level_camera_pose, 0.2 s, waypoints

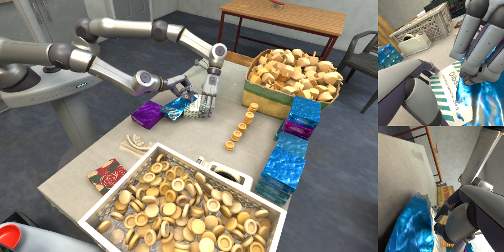R 28 588 795, 69 71 -9, 46 -34 82, 0, tips 16 42 134, 23 58 135, 6 33 79, -11 28 70. L 90 629 780, -17 99 -3, 6 4 100, 106, tips 17 19 131, 29 -124 132, 6 -121 134, -18 -118 133. Camera 657, 3 70 71, 100 -4 0
R507647449569571491546466582000t500500500i500500500m500500500r500500500 L522657445483599497506504600106t500500500i500500500m500500500r500500500

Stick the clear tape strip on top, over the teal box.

R506642451559581499567452557001 L522657445485599497506504600106t499495502i502512504m497504501
